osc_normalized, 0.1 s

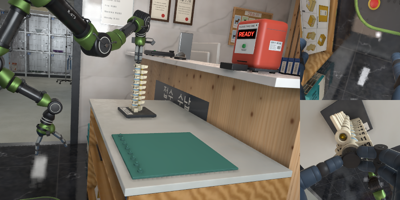R 612 208 1043, -1 -1 -100, -36 -93 1, 18, tips 0 -18 127, 12 17 130, -12 18 131. L 165 227 548, 24 2 -97, -97 -7 -24, 126, tips 0 75 145, 12 -74 147, -12 -74 147. Base. Camera 172 -1076 1118, 38 90 -21, 93 -36 9

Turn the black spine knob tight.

[-0.002, -0.005, 0.000, 0.005, 0.004, 0.182, 0.69, 0.000, -0.007, 0.006, 0.000, 0.019, 0.000, 0.000, 0.006, 0.000, 0.000, 0.000, 0.000, 0.000, 0.000, 0.000, -1.00, 0.000, 0.000, 0.000, 0.000, 0.000, 0.000, 0.000, 0.000, 0.000, 0.000, 0.000, 0.000]
